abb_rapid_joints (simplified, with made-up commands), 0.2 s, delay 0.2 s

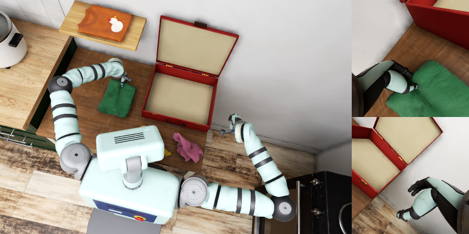R joints 118 115 -101 133 -118 70 -153, 426 -354 1043, 0 0 -100, 100 0 0, 52, tips 13 7 105, 18 72 105, 3 72 105. L joints 94 57 -99 79 108 -65 61, 589 244 852, -38 1 -93, -93 0 38, 1, tips 13 -33 104, 19 -47 105, 3 -46 105. Torso joints 212. Base. Camera -37 -70 2036, 40 -2 -92, 23 -97 12
T_ROB_R: MoveAbsJ [118.1,114.8,-100.9,132.6,-118.4,69.9,-152.6], v10, fine, tool0;
T_ROB_R: g_MoveTo 52.4;
T_ROB_R: Set_thumb [12.5,6.9,104.6];
T_ROB_R: Set_index [18.0,72.1,105.3];
T_ROB_R: Set_middle [3.0,71.8,105.4];
T_ROB_L: MoveAbsJ [93.7,57.5,-98.6,79.1,108.2,-65.0,61.0], v10, fine, tool0;
T_ROB_L: g_MoveTo 1.0;
T_ROB_L: Set_thumb [13.1,-33.1,104.2];
T_ROB_L: Set_index [19.5,-47.1,105.3];
T_ROB_L: Set_middle [2.9,-46.4,105.2];
Set_torso [211.9];
Set_base [0.0,0.0,0.0];

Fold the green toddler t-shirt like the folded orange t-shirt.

T_ROB_R: g_MoveTo 52.8;
T_ROB_R: Set_thumb [12.6,7.5,104.5];
T_ROB_R: Set_index [18.0,72.3,105.3];
T_ROB_R: Set_middle [3.0,72.0,105.5];
T_ROB_L: MoveAbsJ [92.0,55.3,-98.1,75.6,105.5,-62.1,59.8], v80, fine, tool0;
T_ROB_L: g_MoveTo 0.0;
T_ROB_L: Set_thumb [16.3,-62.2,88.9];
T_ROB_L: Set_index [15.8,-27.9,95.4];
T_ROB_L: Set_middle [3.6,-36.5,100.2];
Set_base [0.0,-0.1,0.0];
